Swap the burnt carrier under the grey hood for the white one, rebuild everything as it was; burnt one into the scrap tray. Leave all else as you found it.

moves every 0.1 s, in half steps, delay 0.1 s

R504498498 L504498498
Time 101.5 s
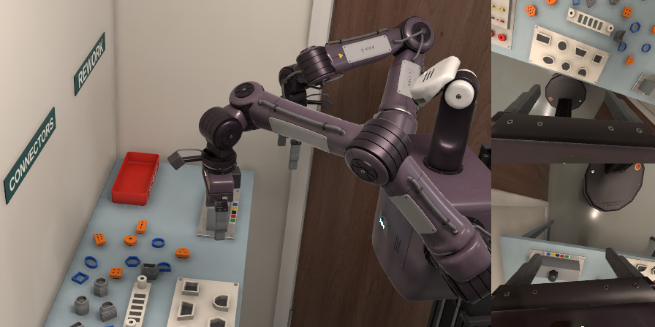C530 R544728651500600500517500401110e616652674 L499716557500600500483500599110e567647519

R504496498 L504496498
R504488498e494488501 L503490497e497492503
R502478499e494478501 L503480497e496482502
R501470497e494468501 L504470498e497472503
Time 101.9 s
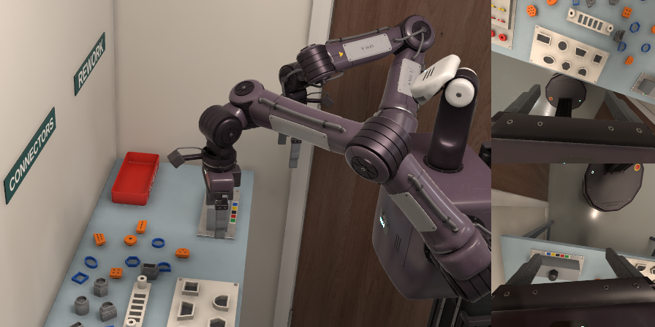C530 R544726651500600500517500401110e616651674 L499714557500600500483500599110e567646519

R503462497e496462500 L504460498e498466505
R504452498e497456499 L504452498e499460509
R504446498e497454497 L504446498e503458512
R504452498e496456500 L504452498e499460509
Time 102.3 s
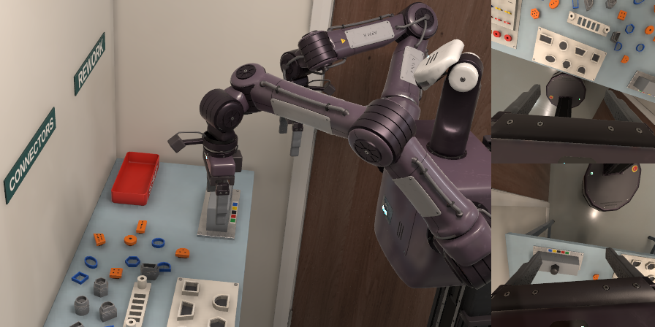C530 R544715651500600500517500401110e616640674 L499703558500600500483500599110e568636520

R504456498e496456500 L504456498e498462505
R501456497e496456500 L503458497e497462503
R501456497e494458501 L503458497e498462505
R504456498e496458500 L504458498e498462505
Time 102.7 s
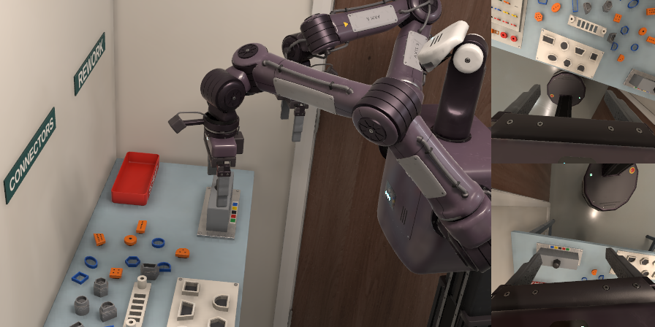C530 R544707651500600500517500401110e616633673 L499694557500600500483500599110e568629520

R504456498e496458500 L504456498e498462505
R504460498e494458501 L504460498e497462503
R504458498e494458501 L504460498e497462503
R503456497e496458500 L504458498e498462505
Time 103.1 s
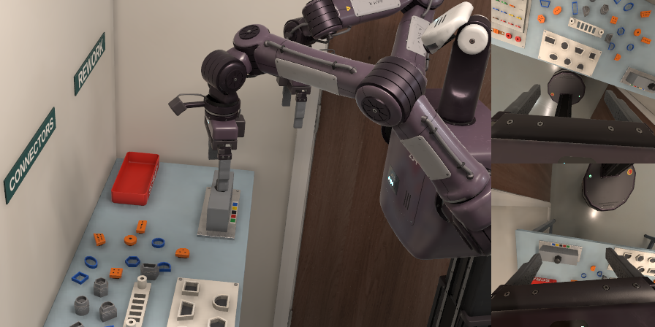C530 R544697651500600500517500401110e616624673 L499685558500600500483500599110e568619520

R503458497e494458501 L503460497e497462503
R504456498e496456500 L505456496e498460505
R504456498e496456500 L506456498e498460505
R504458498e494458501 L504458498e498462505
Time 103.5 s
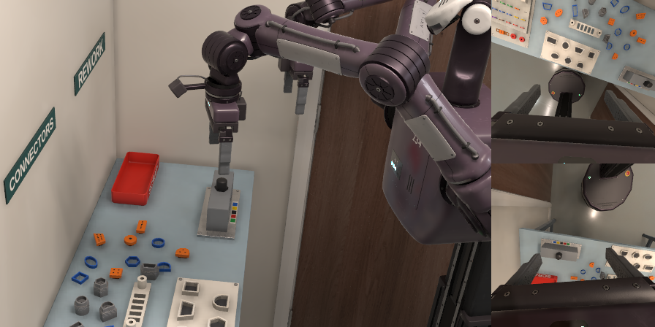C530 R544688651500600500517500401110e617614673 L499676557500600500483500599110e568610520

R504458498e494458501 L504458498e498462505
R502458499e494458501 L504458498e498462505
R501458497e494458501 L504458498e498462505
R503458497e494458501 L503458497e498462505
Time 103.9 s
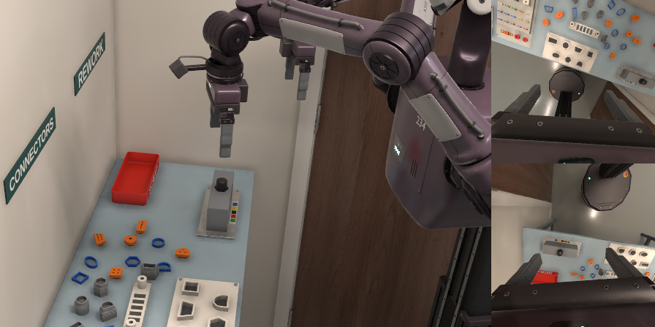C530 R543678651500600500517500401110e616603673 L499665558500600500483500599110e568598520

R504458498e494458501 L505460496e497462503
R504464498e494460502 L506466498e494464501
R503472497e493466505 L504474498e493470499
R503484497e493480503 L503484497e494482501
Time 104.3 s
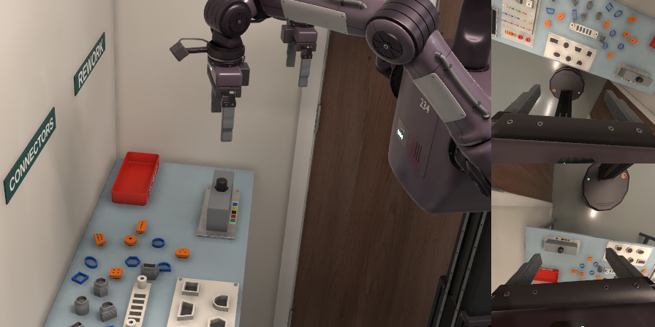C530 R544671651500600500517500401110e616596674 L499659558500600500483500599110e568592519

R504494498
hold
R504496498
hold
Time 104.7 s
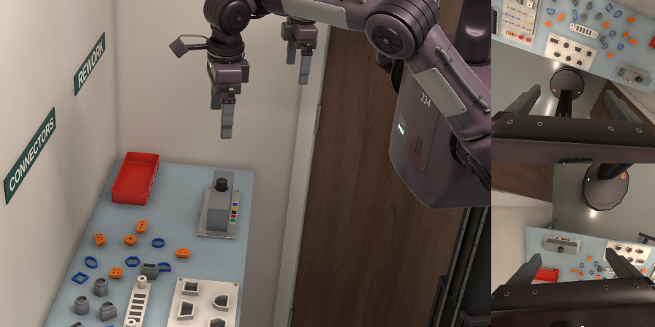C530 R543670651500600500517500401110e616593674 L499658557500600500483500599110e567589518

hold
hold
R494498496502496504500
R470502491500490511500 L504498498
R439504485500482520500
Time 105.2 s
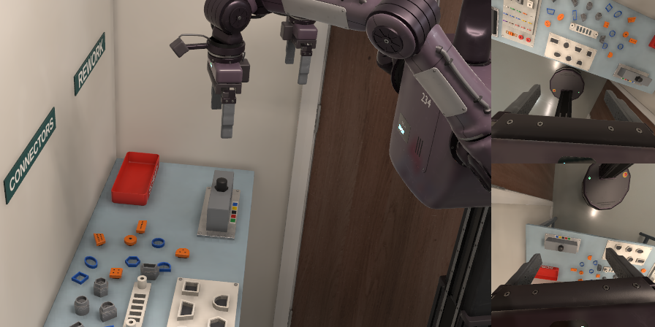C530 R542670651498600500519501402110e616594674 L499657557500600500483500599110e567589518

R407502477497476529500e461508515
R379498463495472539500e453510518
R357490446491470550500e447520523
R344478432487472560500e442532527
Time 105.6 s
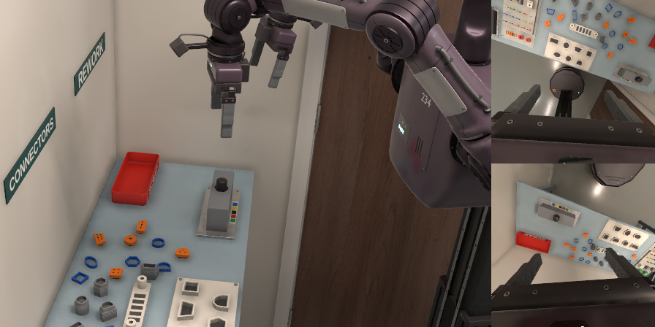C530 R519670645474596495537505407110e608595678 L499657558500600500483500599110e567589519

R338458422483478566500e440538528
R341438423476488571500e440544528
R350420434470496572500e445552528
R365406454467506571500e450556526
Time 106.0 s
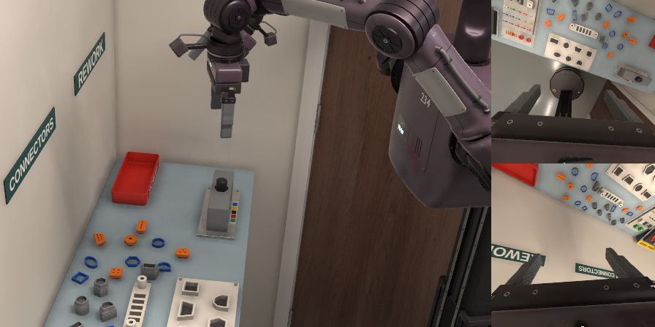C530 R483661629434571477545513412110e595603683 L499657557500600500483500599110e567589518

R385402480465516565500e455558522
R407404507464522557500e465556519
R429414528467526549500
R452430540471526539500
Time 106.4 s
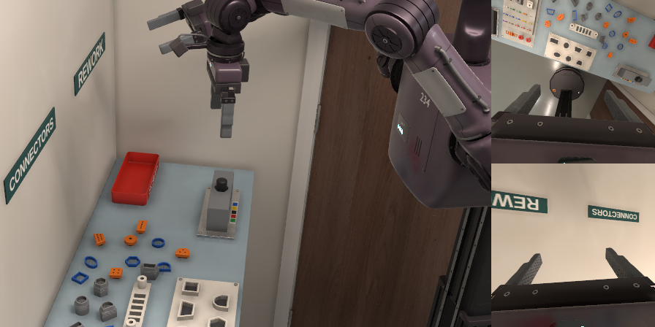C530 R458641627407528475528506404110e586614688 L499657558500600500483500599110e567589518

R470450541476522530500
R484466533483516520500
R494482518491510510500
hold
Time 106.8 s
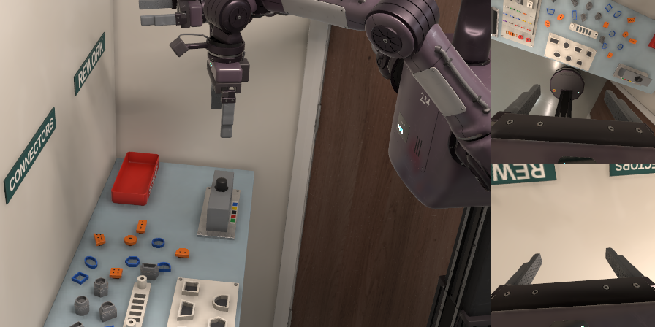C530 R451632635401507486514495401110e583623690 L499657558500600500483500599110e567589518

R504496500
hold
hold
hold
hold
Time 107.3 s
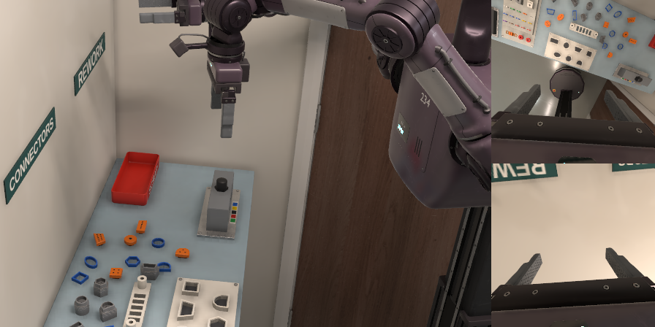C530 R451631636401506487513495401110e583623690 L499657557500600500483500599110e567589518

R507496497
R509496496
hold
hold
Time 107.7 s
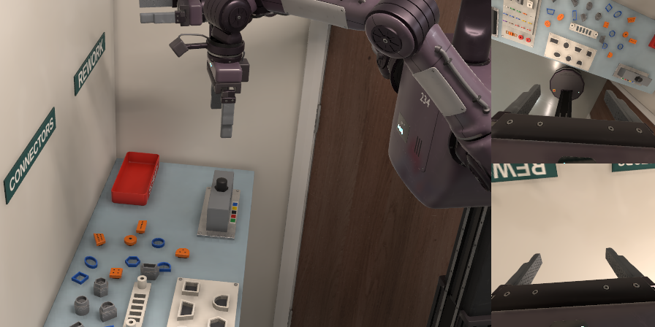C530 R452631636401506487513495401110e583623690 L499657558500600500483500599110e567589518

hold
hold
R504500505
R503506512498504501500
R501512522496508502500e495520504
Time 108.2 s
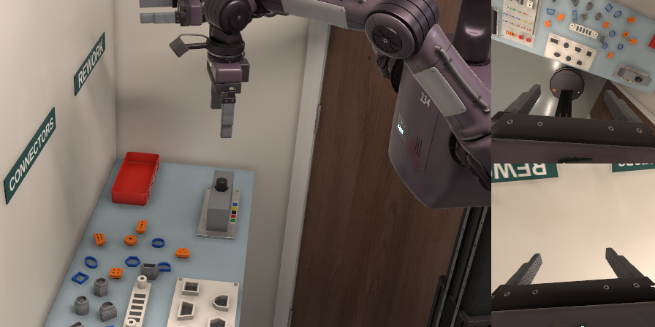C530 R451632637401506488511494401110e583624691 L499657558500600500483500599110e567589518

R498522531496512500500e493530505
R496530541493516499500e492542506
R497540549493520499500e494550507
R498552555492522497500e493554505
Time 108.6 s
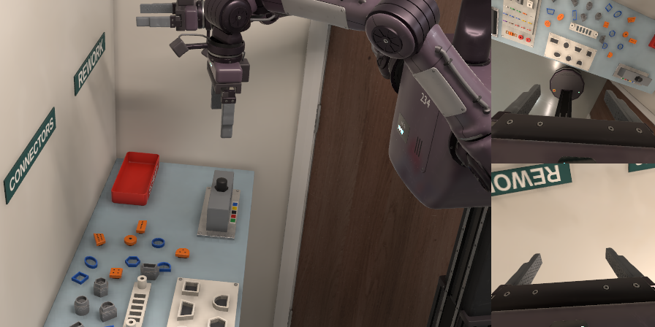C530 R450638644400506498502490401110e583631692 L499657558500600500483500599110e567589518

R500564556492524492500e494562502
R506580559492528491500e494574501
R510592559491530489500e497578497
R516606552491530484500e499592492
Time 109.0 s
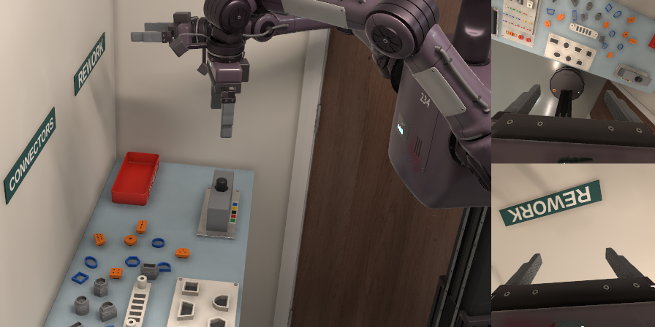C530 R449654657402512517482484403110e582644693 L499657558500600500483500599110e567589518

R524620546491530478500e499604483
R529624538490530476500e501604476
R532618528488530477500e497602467
R534604523486532478500e495600459
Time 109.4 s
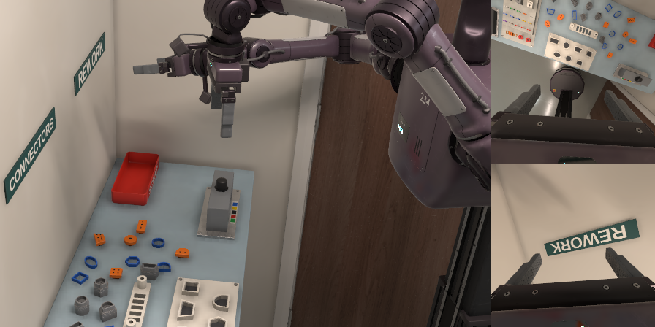C530 R453681667412530536457482411110e582664690 L499657558500600500483500599110e567589518

R533578525482536484500e494596450
R532558530475540487500e493590442
R537554530470542487500e490584437
R542562521469540483500e488576431
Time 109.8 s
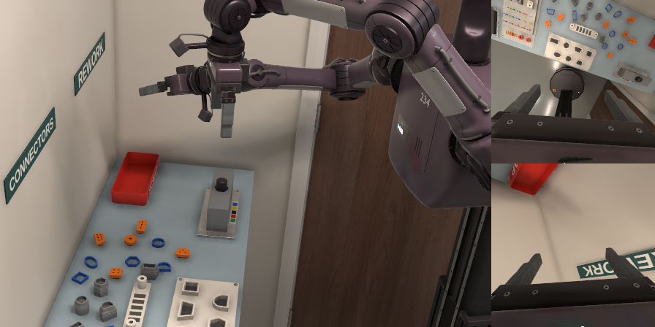C530 R460698673430548552432476431110e582685680 L499657558500600500483500599110e567589518

R547574508465538480500e487568429
R553578492464534476500
R557582476462530473500
R556584458461526471500
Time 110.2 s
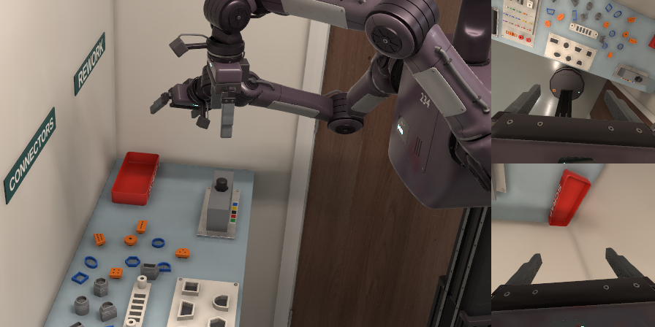C530 R470715674455572552412474460110e581700664 L499657558500600500483500599110e567589518

R555578446460520472500e488536427
R554570438460516473500e491528432
R551562430463512475500
R546552430466508476500
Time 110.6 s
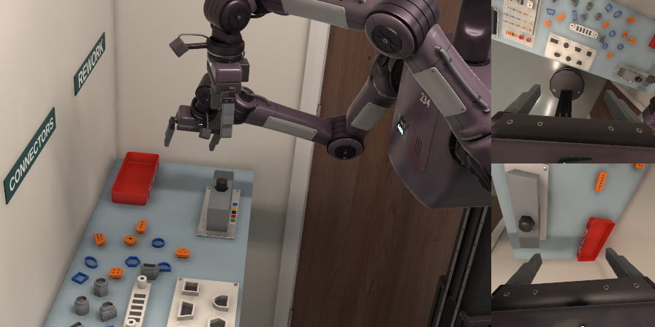C530 R483734660481594528403486481110e579711644 L499657557500600500483500599110e567589518

R542544430469506478500
R537534434472504481500
R531524445476504484500
R524516455482502488500
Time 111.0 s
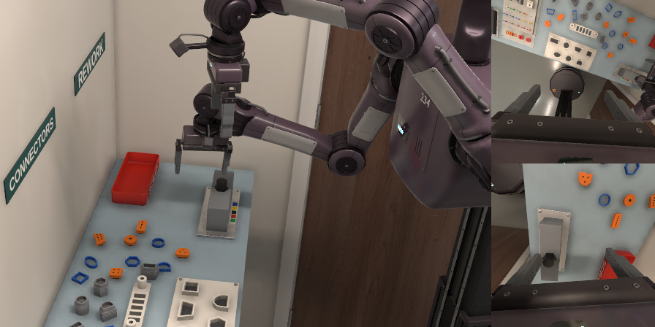C530 R490742647495599509401496486110e579713635 L499657558500600500483500599110e567589518

R516510467488500492500e492500486
R511506480491500495500
hold
R504498498
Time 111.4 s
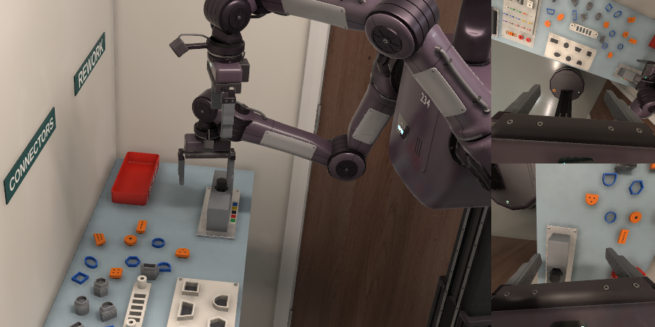C530 R492744641500600500401500487110e579714630 L499657558500600500483500599110e567589519

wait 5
R501498497
hold
hold
hold
B501500496
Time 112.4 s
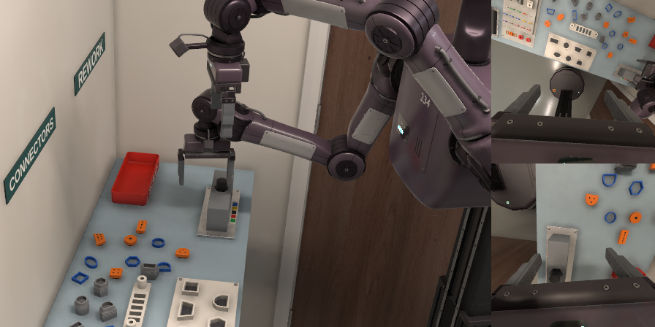C530 R492744641500600500401500487110e578714630 L499657558500600500483500599110e567589519

B504499483
B508498465
B511497451
B512497447
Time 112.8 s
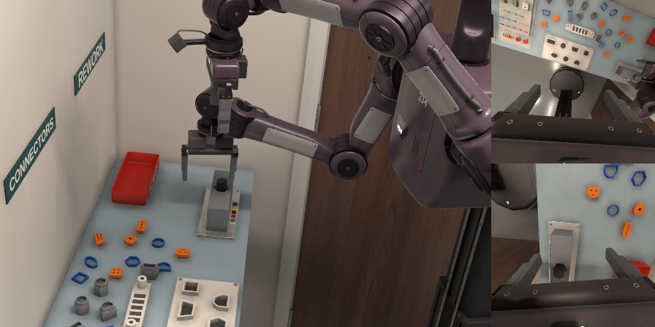C530 R496744650500600500400500494110e581714634 L496657566500600500490500600110e560589525

B511498453
B507498466
B503499484
hold
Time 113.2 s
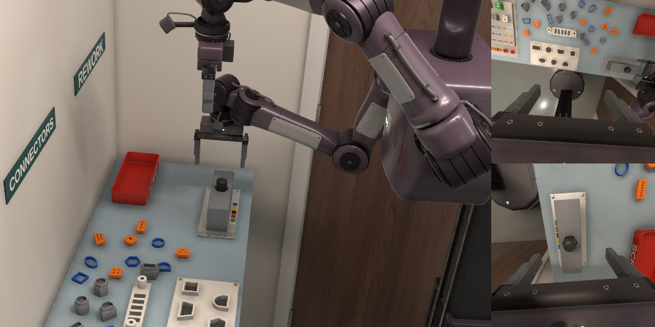C530 R502745667500600499400500506110e585714639 L492658584501600499502501600110e553589532

hold
hold
hold
hold
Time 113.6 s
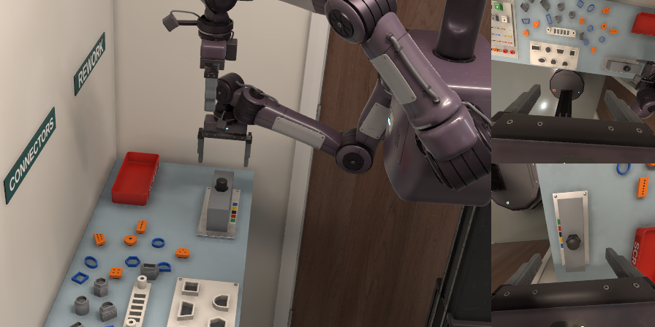C530 R503744666500600500400500507110e585714639 L493657583500600500503500600110e552589532

hold
hold
hold
hold
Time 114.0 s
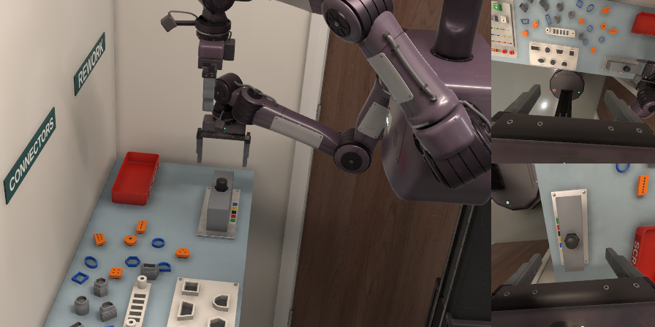C530 R503745667500600499400500507110e585714639 L493658584500600499503501600110e552589532

R504522494500502500464
R506548493
R506564493
R503570497
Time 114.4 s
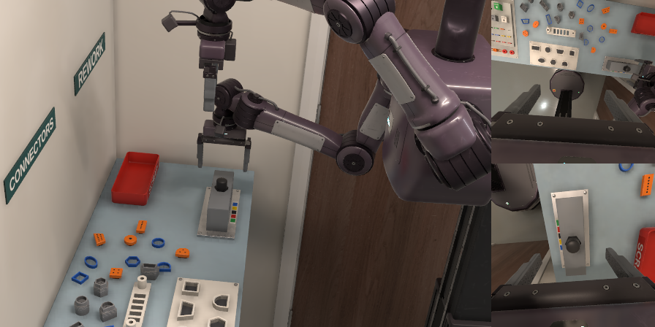C530 R503750666500600499400500508110e586715637 L493657584500600500503500600110e552589532

R501570497
R503568497503500501500
R503556497
R503544497
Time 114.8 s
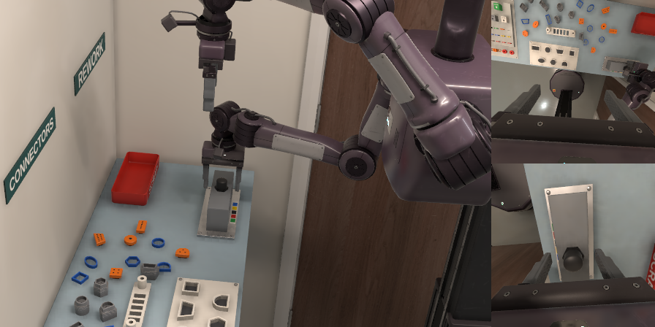C530 R503766666500600500400500508074e587715633 L493657584500600500503500600110e552589532

R502528499
R502518499
R501508497
hold
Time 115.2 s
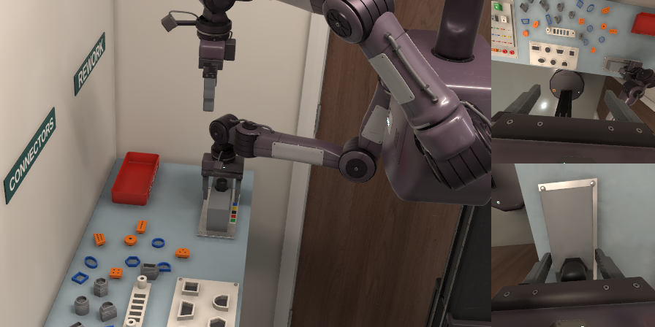C530 R504773666500600500400500508074e587716631 L493657584500600500503500600110e552589532

hold
R504496498500500500460
R504498498500500500460
R502498499500500500460
R501498497500500500460
